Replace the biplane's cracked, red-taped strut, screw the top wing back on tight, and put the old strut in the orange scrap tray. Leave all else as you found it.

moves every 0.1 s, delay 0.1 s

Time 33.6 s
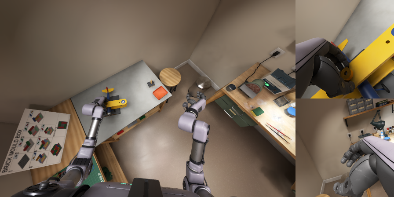C569 R579643310500556583597480513046t515516624i523577626m505578625r486578622l466578609e563651190 L415705317498600499481499402035t515478624i523429625m505428625r489460566l473462559e417646214

L499499500500558498500
L499498500500557498500
L500498501500559498500
L499498502499559498500
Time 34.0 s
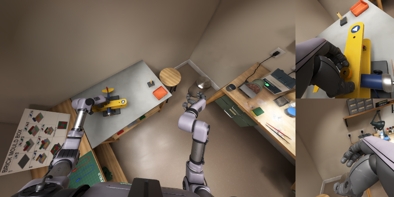C569 R579643310500556583597480513046t515516624i523577626m505578625r486578622l466578609e563651190 L414706316498600500413499451035t515478624i523429625m505428625r489460566l473462559e407639230

L499498501499558499500
L500498501499558499500
L501499501499557499500
L501498501499557500500
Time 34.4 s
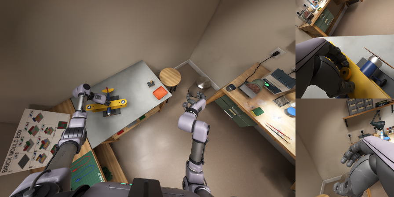C569 R579643310500556583597480513046t515516624i523577626m505578625r486578622l466578609e563652190 L413706317500600501406499533035t515478624i523429625m505428625r489460566l473462559e418632257

L501498501498548500500
L501498500498536500500
L501497500499520501500
L501499499499507501500
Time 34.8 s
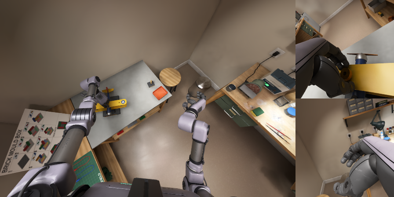C569 R579643311500555583597480513046t515516624i523577626m505578625r486578622l466578609e563652190 L414705317501600501436500577035t515478624i523429625m505428625r489460566l473462559e429622273

hold
hold
hold
hold
Lt500497500i500502500m500503500
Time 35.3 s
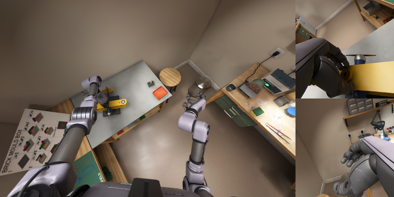C569 R579643310500556583597480513046t515516624i523577626m505578625r486578622l466578609e563652190 L414705317500600500437500578035t515478624i523429625m505428625r489460566l473462559e429622273

Lt500493500i499506500m500507500
L501500500500499500500t500490500i499509500m500510500
Lt500498500i500502500m500501500
L500500500500498500500t501496499i500500499m500501499r500500499l500500499
